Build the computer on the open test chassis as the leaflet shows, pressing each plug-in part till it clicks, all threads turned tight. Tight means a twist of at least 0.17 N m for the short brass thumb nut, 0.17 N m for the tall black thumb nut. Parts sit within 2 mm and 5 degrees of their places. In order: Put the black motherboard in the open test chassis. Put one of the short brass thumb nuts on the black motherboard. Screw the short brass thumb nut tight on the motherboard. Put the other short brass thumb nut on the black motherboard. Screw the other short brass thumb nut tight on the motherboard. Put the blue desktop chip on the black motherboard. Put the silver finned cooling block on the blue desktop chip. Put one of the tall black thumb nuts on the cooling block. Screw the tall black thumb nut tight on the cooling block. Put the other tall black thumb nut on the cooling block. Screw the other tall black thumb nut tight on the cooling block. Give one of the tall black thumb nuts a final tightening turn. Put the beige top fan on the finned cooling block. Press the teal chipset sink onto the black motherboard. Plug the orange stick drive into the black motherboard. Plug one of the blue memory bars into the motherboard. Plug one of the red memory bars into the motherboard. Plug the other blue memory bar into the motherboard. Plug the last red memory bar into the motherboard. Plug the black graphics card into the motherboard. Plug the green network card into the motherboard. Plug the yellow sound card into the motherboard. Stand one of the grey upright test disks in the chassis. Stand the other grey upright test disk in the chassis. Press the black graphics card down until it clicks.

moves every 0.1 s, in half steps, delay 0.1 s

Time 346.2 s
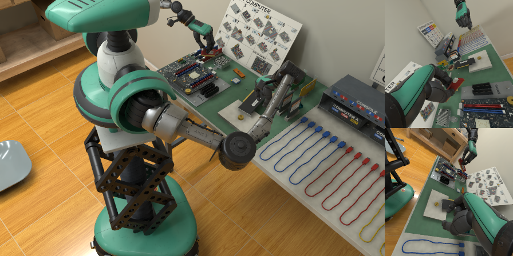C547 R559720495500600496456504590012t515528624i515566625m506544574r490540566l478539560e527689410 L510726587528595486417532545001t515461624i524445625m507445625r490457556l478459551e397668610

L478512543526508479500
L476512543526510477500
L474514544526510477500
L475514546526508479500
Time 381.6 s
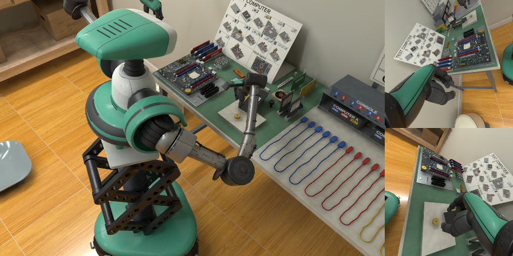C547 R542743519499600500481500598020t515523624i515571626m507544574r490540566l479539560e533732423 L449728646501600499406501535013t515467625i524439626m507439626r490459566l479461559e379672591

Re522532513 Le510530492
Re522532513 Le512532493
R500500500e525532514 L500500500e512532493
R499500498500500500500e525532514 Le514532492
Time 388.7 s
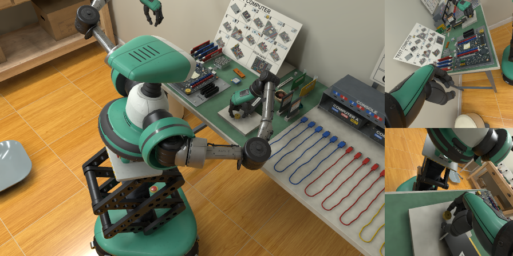C547 R544764519499600499400499507016t515526624i515570626m507544574r490540566l479539560e549734444 L448728646501600499406501535013t515467625i524439626m507439626r490459566l479461559e386688587

Rt500505500i501491499
Ri501491499
Rt500504500
Rt500501500i501494499
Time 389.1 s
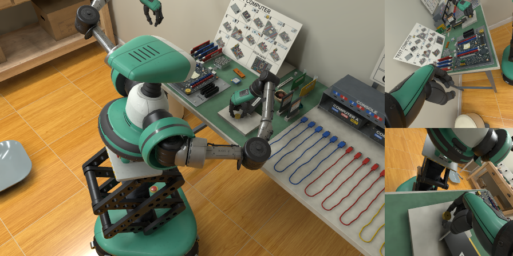C547 R543764519499600499400499507010t515530625i515565627m507544574r490540566l479539560e549734444 L448728646501600499406501535013t515467625i524439626m507439626r490459566l479461559e386688587

Rt501506498i502491497m500500499r500500499l500500499
Rt501510497i502487496m500500497r500500497l500500497
hold
Rt501510497m500500497r500500497l501500497
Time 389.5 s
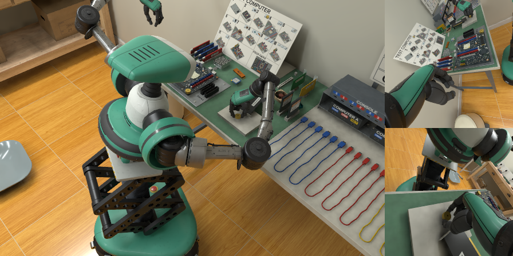C547 R543764519499600499400499507008t515531624i515564626m507544572r490540563l479539557e549734444 L448728646501600499406501535013t515467625i524439626m507439626r490459566l479461559e386688587

Rt501510497i502488497m500500497r500500497l501501498
Rm500500497l501501498
Rm500500497r500500497l500500498
Rt500507498i501491497l500500498
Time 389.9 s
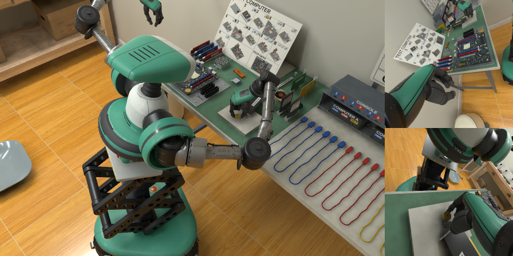C547 R544764519499600499400499507008t515531624i515564626m507544568r490540560l479540554e549734444 L448728646501600499406501535013t515467625i524439626m507439626r490459566l479461559e386688587

Rt500502499i500497499m500500501r500500501l500500501
R502500499t500499500i500501500
Rt500499500
R500498500t500499500i500502500
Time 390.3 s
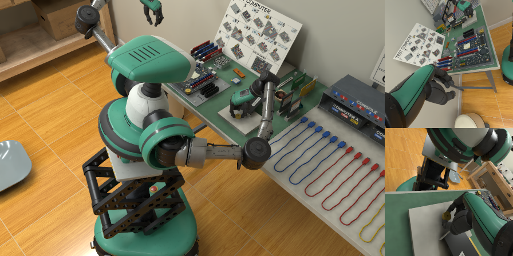C547 R544764519499600499400499507011t515529624i515565626m507544569r490540561l479540555e549734444 L449728646501600499406501535013t515467625i524439626m507439626r490459566l479461559e386688587

R499498496t500498500i500503500
R500498494t500502500i500496499m499499505r500500504l500499504
Rt501507499i501491498m499499504r500500503l500499503
Rt501511498i501487497m500500499r500501499l500500499
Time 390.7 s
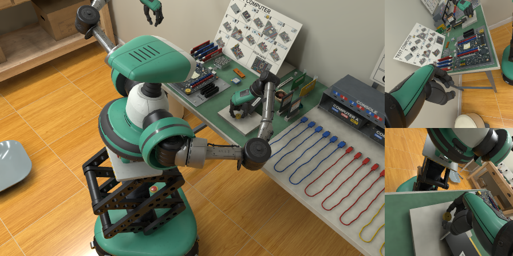C547 R544764518499600499400499507009t515529624i515564625m506543573r490540564l479539558e549734443 L449728646501600499406501535013t515467625i524439626m507439626r490459566l479461559e386688587

Rm500500497r500500497
Rm500500497
Rt501510497m500500497r500500497l501501498
Rm500500497l501501498
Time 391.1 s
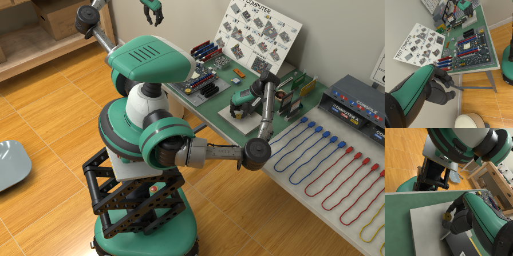C547 R544764518499600499400499507009t515530624i515563625m506544569r491540561l479540555e549734443 L448728646501600499406501535013t515467625i524439626m507439626r490459566l479461559e386688587

Rm500500497r500500497l501501498
Rm500500497r500501497l500500498
R500498500
R500494500m500500497r499501498l500501498
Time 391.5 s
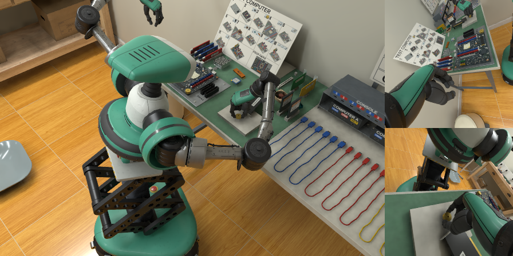C547 R544764518499600499400499507008t515530624i515563625m506544565r491541558l479541552e549734443 L449728646501600499406501535013t515467625i524439626m507439626r490459566l479461559e386688587

R500488500e502486499
R499476498
R499466498m500501499r500502499l500500499
R500454500
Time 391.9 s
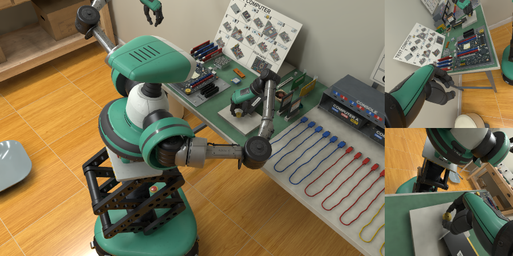C547 R544759518499600499400499507009t515530624i515563625m507544563r490542556l479542551e550731443 L449728646501600499406501535013t515467625i524439626m507439626r490459566l479461559e386688587

R498444501e502466510
R498444501e500454506
R500450500e500460504
R500470500
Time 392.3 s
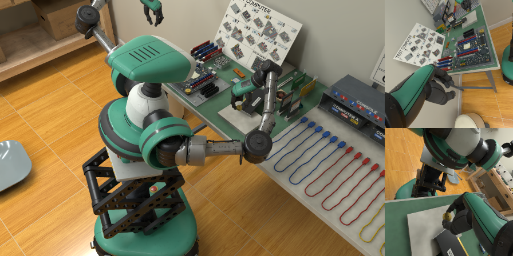C547 R544748518499600499400499507009t515530624i515563625m507545563r490543556l478542551e550723444 L448728646501600499406501535013t515467625i524439626m507439626r490459566l479461559e386688587

hold
hold
hold
hold
L503500497 B500501501
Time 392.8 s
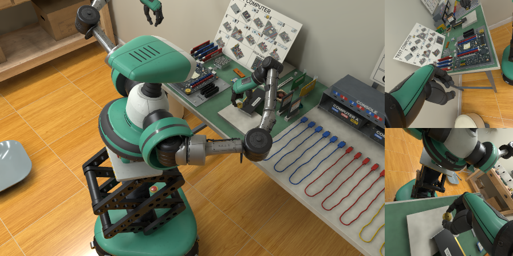C547 R544747518499600499400499507009t515530624i515563625m507545563r490543556l478542551e550723444 L449728646501600499406501535013t515467625i524439626m507439626r490459566l479461559e386688587

L511500496500502500500 B500502504
L519500493 B500503506
L524500491500504500500 B499504509
L532498488500504500500 B499505511
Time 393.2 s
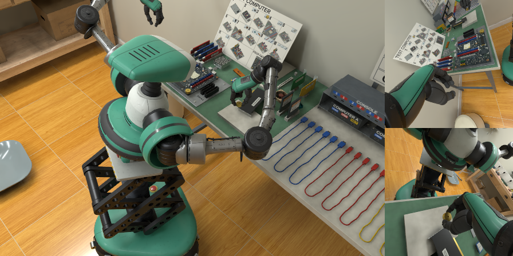C547 R543747521499600499400499505009t515530624i515563625m507545563r490543556l478542551e550723447 L449728645501600499406501535013t515467625i524439626m507439626r490459566l479461559e385688588

L536500487500506500500 B499506514
L543500484500506500500 B499508516
L549500482499508498500e512494510 B498509518
L552500480499508498500 B498509520
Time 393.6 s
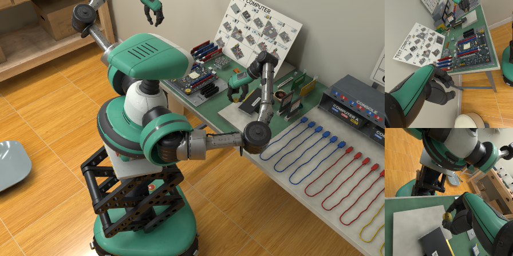C547 R540747529499600499400499501009t515530624i515563625m507545563r490543556l478542551e550723455 L449728646500600499406501535013t515467625i524439626m507439626r490459566l479461559e381688590

L555498477499508498500 B499510522
L560500473500508500500 B499511523
L564500476500510500500 B498511523
L564502476500510500500e522496518 B498511524
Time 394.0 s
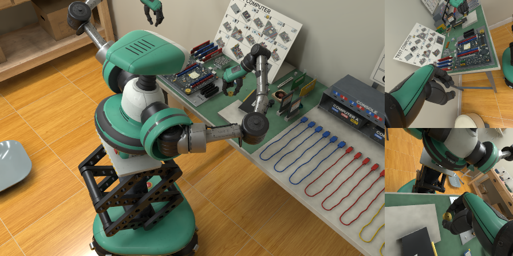C547 R534748539499600499400499495009t515530624i515563625m507545563r490543556l478542551e549723466 L449728646500600499406501535013t515467625i524439626m507439626r490459566l479461559e375687594

L562498472501510497500e522494518 B498512525
L564498472501510497500e522496518 B498512525
L565500473499510498500e523498521 B498511524
L563500474499508498500e524498523 B498511524
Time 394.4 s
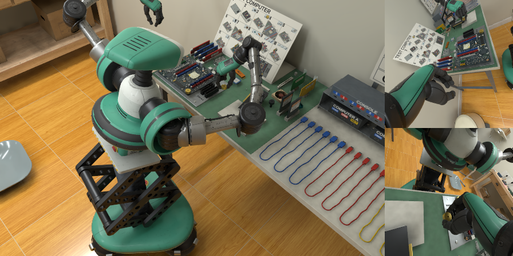C547 R528747550499600499401499487009t515530624i515563625m507545563r490543556l478542551e548723479 L449728646500600499406501535013t515467625i524439626m507439626r490459566l479461559e370686598

L561498475499508498500e523496521 B498511523
Rt500509498i502490497 L557498476500508500500 B499510522
L552500478500508500500 B499509520
L551500481499508498500 B499509519
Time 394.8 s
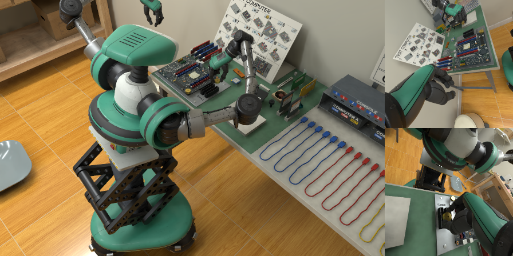C547 R521747560500600499402499481009t514530624i516562625m507545563r490543556l478542551e546723489 L449728646500600499406500535013t515467625i524439626m507439626r490459566l479461559e366685602

L545498483501506497500 B498508517
L537498484501506497500e519492510 B499507515
R499498498 L530498484 B499506512
L527498488500504500500 B499505510
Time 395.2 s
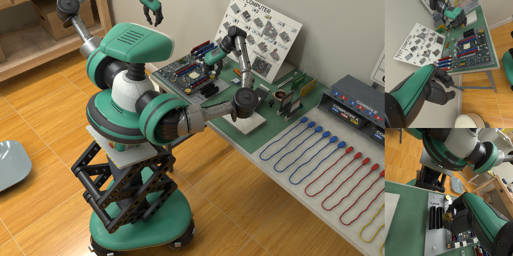C547 R516747566500600499403499477009t514530624i516562625m507545563r490543556l478542551e544723497 L448728646501600499406501534013t515467625i524439626m507439626r490459566l479461559e363684604

L521502492 B499503507
L511500496 B500502505
hold
L502498499
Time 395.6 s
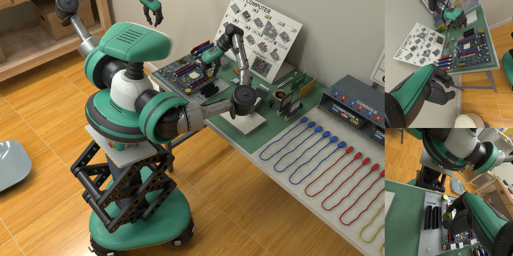C547 R515747568500600499403499475009t514530624i516562625m507545563r490543556l478542551e543723499 L448728646500600499406501534013t515467625i524439626m507439626r490459566l479461559e362684605

hold
Rt502510497
hold
hold
R500490500
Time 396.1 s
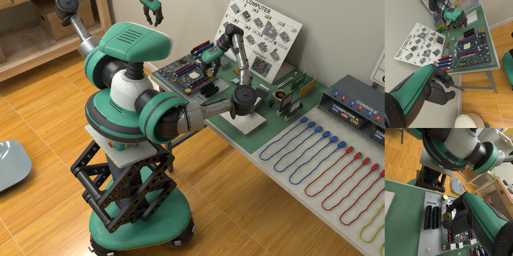C547 R515747568500600499403499475009t515530624i516562625m507545563r490543556l478542551e543723499 L448728646501600499406501534013t515467625i524439626m507439626r490459566l479461559e362684605

R498478501
R485468506500498500500
R469466514500496500500
R441484531500492500500
